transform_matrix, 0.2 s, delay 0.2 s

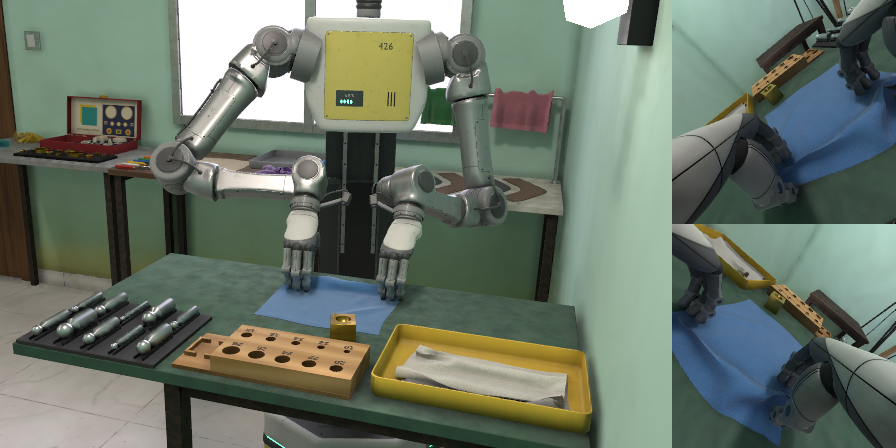R 475 -143 798, 2 -1 -100, 98 -18 2, 35, tips 14 25 134, 25 77 135, 6 77 135, -11 77 131. L 513 36 796, 2 -1 -100, -95 31 -2, 35, tips 14 -25 134, 25 -76 135, 7 -76 135, -11 -76 131. Base. Camera 1780 -116 1303, -96 3 -28, 2 100 2
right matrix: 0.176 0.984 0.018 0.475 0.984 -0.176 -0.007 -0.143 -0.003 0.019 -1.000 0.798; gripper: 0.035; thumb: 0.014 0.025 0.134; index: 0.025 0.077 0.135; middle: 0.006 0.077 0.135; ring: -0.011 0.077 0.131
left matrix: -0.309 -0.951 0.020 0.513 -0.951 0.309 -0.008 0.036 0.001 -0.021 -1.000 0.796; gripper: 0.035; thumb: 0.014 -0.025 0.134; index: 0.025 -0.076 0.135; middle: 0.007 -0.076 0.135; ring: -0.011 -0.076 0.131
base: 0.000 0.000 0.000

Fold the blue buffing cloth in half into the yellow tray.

right matrix: 0.176 0.984 0.018 0.476 0.984 -0.176 -0.006 -0.144 -0.003 0.019 -1.000 0.798; gripper: 0.020; thumb: 0.016 0.033 0.134; index: 0.025 0.068 0.135; middle: 0.006 0.068 0.135; ring: -0.011 0.069 0.131
left matrix: -0.309 -0.951 0.020 0.513 -0.951 0.309 -0.007 0.036 0.001 -0.021 -1.000 0.796; gripper: 0.023; thumb: 0.015 -0.030 0.134; index: 0.025 -0.069 0.135; middle: 0.007 -0.069 0.135; ring: -0.011 -0.068 0.131
